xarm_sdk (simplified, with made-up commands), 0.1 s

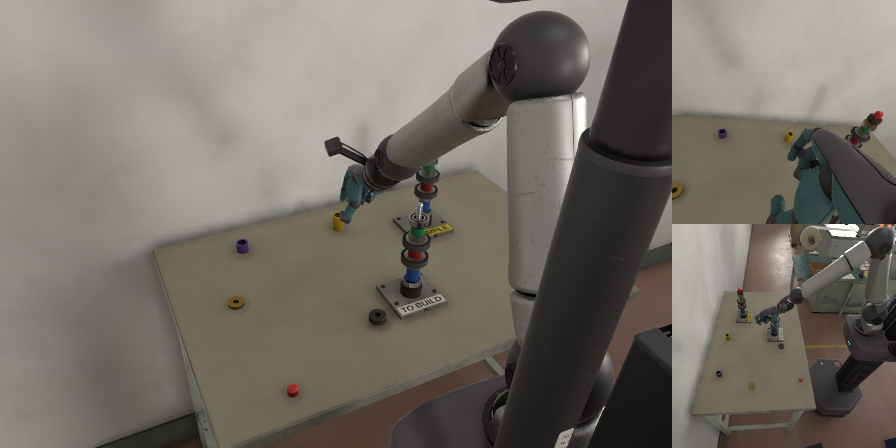R 614 55 991, 16 34 -93, 93 -36 3, 30, tips 16 16 107, 16 78 108, 6 44 74, -10 40 66, -21 39 59. Camera -259 401 1605, 77 -29 -57, -35 -94 1
arm.set_servo_cartesian([613.5, 55.3, 990.8, 178.0, -22.0, 69.7])
arm.set_gripper_position(266)
arm.move_thumb(16.2, 15.6, 107.5)
arm.move_index(15.9, 77.8, 107.7)
arm.move_middle(6.3, 43.6, 74.2)
arm.move_ring(-9.9, 40.0, 65.9)
arm.move_little(-21.1, 39.2, 59.2)

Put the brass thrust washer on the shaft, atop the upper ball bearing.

arm.set_servo_cartesian([624.7, 110.8, 942.6, 178.2, -19.8, 76.6])
arm.set_gripper_position(267)
arm.move_thumb(16.2, 15.7, 107.5)
arm.move_index(15.9, 77.7, 107.7)
arm.move_middle(6.3, 43.1, 74.1)
arm.move_ring(-10.0, 39.9, 65.9)
arm.move_little(-21.5, 39.2, 58.7)
